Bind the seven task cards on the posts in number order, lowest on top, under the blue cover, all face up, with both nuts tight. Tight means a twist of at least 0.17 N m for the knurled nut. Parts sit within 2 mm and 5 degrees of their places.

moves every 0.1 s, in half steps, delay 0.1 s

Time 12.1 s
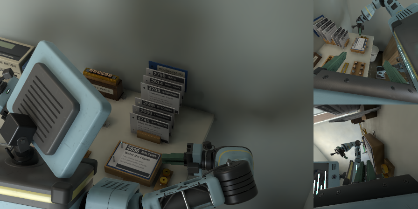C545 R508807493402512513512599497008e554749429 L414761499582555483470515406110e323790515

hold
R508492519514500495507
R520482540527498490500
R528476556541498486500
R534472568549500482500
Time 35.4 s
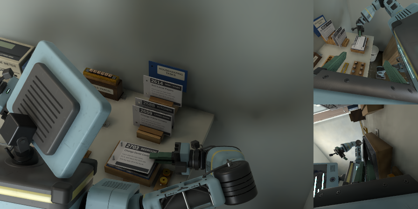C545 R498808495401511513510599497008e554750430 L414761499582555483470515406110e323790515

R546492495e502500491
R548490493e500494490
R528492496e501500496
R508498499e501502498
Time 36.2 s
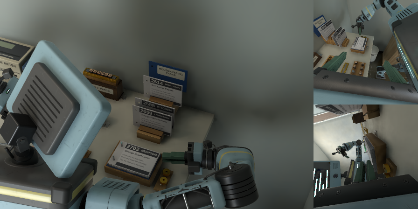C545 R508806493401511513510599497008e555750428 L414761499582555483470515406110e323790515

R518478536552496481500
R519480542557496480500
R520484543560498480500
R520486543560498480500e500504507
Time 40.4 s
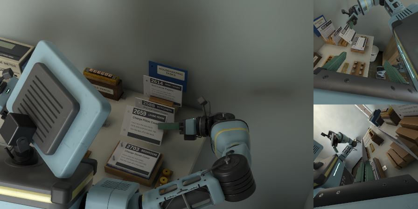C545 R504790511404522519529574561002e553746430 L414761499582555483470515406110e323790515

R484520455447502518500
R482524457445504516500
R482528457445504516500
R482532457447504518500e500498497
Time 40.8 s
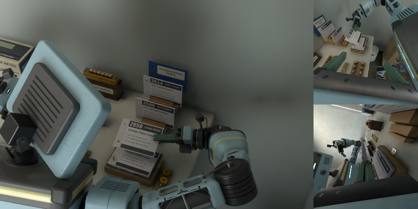C545 R500795501402515514519595524002e554747427 L414761499582555483470515406110e323790515

R486532462454504515500
R487526470464502511500
R492516484481500506500
R499506494493500502500
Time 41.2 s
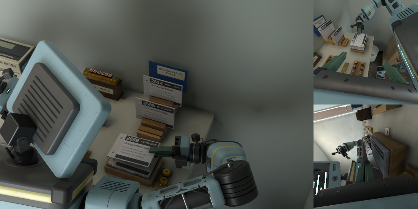C545 R498801495401510513510599497002e554747427 L414761499582555483470515406110e323790515

R500500500
hold
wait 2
R500504500501500498500
R500508500
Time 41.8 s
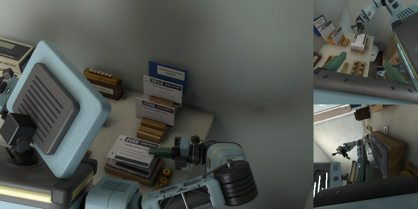C545 R498801495401510513510599497002e554747427 L414761499582555483470515406110e323790515

R500512500
R500516500
R500522500
R500524500
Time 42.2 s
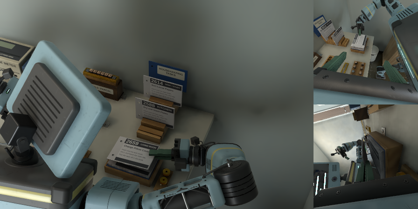C545 R497803495401511513510599497002e554748428 L414761499582555483470515406110e323790515

R500516500
R500506500
hold
hold
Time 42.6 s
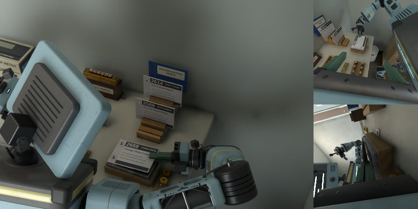C545 R497807495401511513510599497002e554750430 L414761499582555483470515406110e323790515

R500500500500500500510
R500500500500500500507
hold
hold
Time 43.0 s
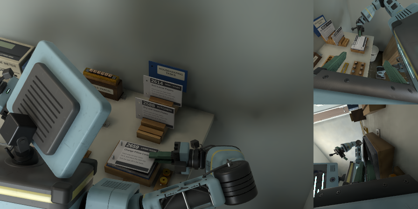C545 R497807495401511513511599497008e554750430 L414761499582555483470515406110e323790515

R511498498
R528496496
R541494496
R548492493e502500491
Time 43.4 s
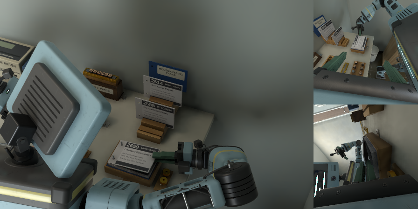C545 R502806494401511513510599497008e554750429 L414761499582555483470515406110e323790515

R539492494
hold
R503498500
R500500500
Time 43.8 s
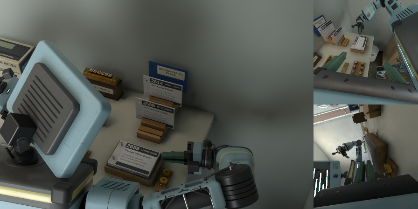C545 R508805493401511513510599497008e555750427 L414761499582555483470515406110e323790515

hold
R506496509507500498507
R512490527520498493500
R521484546537498488500
R528478559548498483500
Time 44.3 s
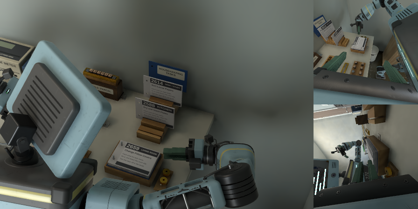C545 R511803499402514514516598512015e554750429 L414761499582555483470515406110e323790515

R532476564552498481500
R532474567553498482500
R531474568553498482500
R528476569553498482500
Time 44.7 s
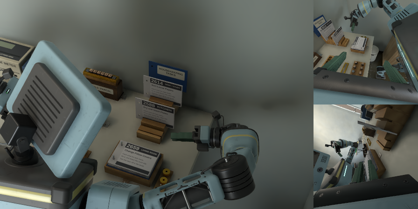C545 R518797513404521518528582550015e553751437 L414761499582555483470515406110e323790515

R526478569553498482500
R524478571553498482500
R524478571553498482500
R524478571553496482500
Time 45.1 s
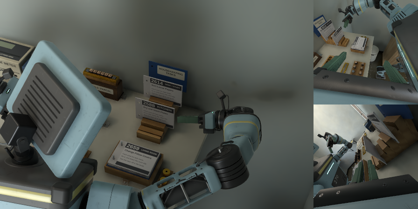C545 R524792529407525525535551578015e550752447 L414761499582555483470515406110e323790515

R524478571553498482500
R523476572553498482500
R521478566549498484500
R518484553540498487500
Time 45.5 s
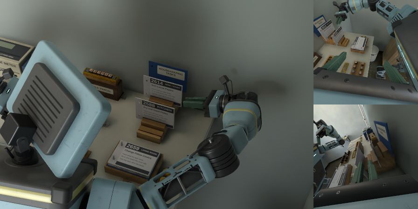C545 R528788542409526532537517591015e546755456 L414761499582555483470515406110e323790515

R514490535526500492500
R505494516512500497500
R500498503
hold
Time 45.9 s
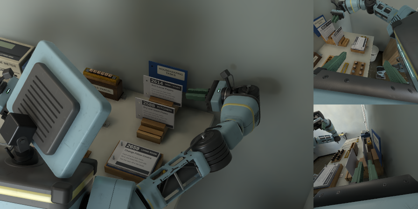C545 R530786549410526536537500593015e542759463 L414761499582555483470515406110e323790515

hold
R476508509
R451514518498502499500
R451512518
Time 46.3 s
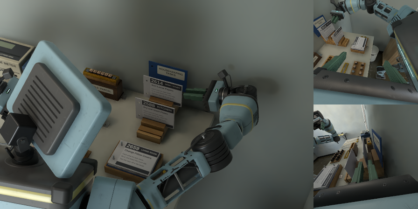C545 R527787550410526536537500593015e542758463 L414761499582555483470515406110e323790515

R469508512
R485504506
R496502502
hold
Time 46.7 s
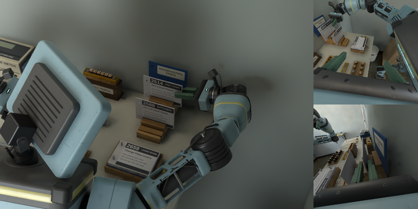C545 R521788552411526536538500593015e541757463 L414761499582555483470515406110e323790515

R500500500500500500486
hold
hold
hold
hold
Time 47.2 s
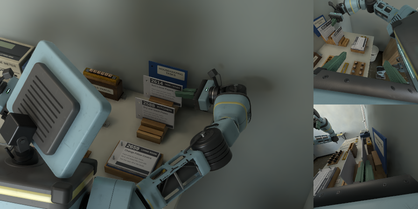C545 R521788552411526536538500593002e541757463 L414761499582555483470515406110e323790515

hold
R500474500
R500444500
R500412497
R496400492496500502500
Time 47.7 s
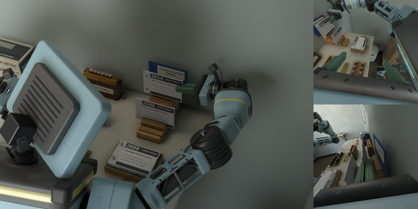C545 R521780552411526536538500593002e541754462 L414761499582555483470515406110e323790515

R487434468476500509500e502452474
R476484439454500515500
R472518424443500520500
R470536420440500520500
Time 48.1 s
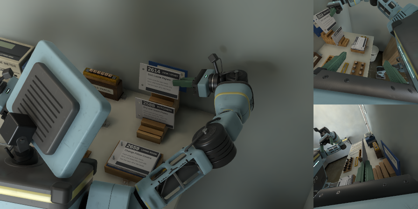C545 R517770543409527531537524590002e542744456 L414761499582555483470514406110e323790515

R468544419440502520500
R467544420440502520500
R468546419440502520500
R470550420440502520500
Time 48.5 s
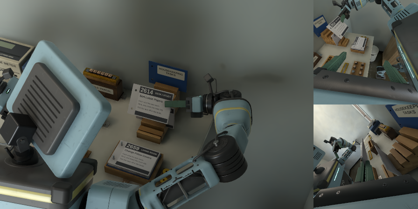C545 R510779526405523521531567568002e548742443 L414761499582555483470515406110e323790515

R468554419440502520500
R467556418440504520500e513506460
R467558418438504519500
R470558420441504518500
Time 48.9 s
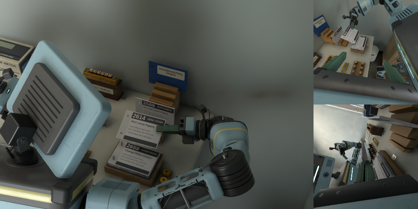C545 R503791508402516515520594529002e552744433 L414761499582555483470514406110e323791515

R476550435454504515500
R482536454467502510500
R490518477482500504500
hold
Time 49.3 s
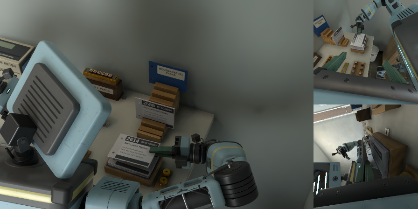C545 R498801495401511513510599498002e554747427 L414761499582555483470515406110e323790515

hold
hold
R502504501
R502508501
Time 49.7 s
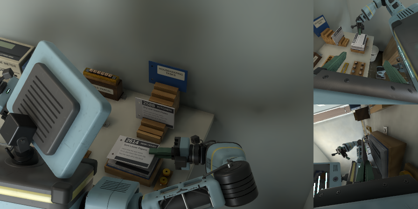C545 R497801495401511513511599497002e554747427 L414761499582555483470515406110e323790515

R502512501
R500514500
R500518500
R500520500
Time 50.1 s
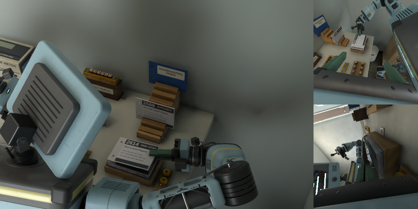C545 R498804495401511513511599497002e554749428 L414761499582555483470515406110e323790515

R500514500
R500504500500500500500
R500500500
hold
R500500500500500500510
R500500500500500500507
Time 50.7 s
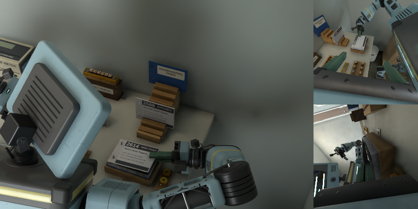C545 R498806495401511513510599497002e554750429 L414761499582555483470515406110e323790515

hold
hold
R503498500
R518498499
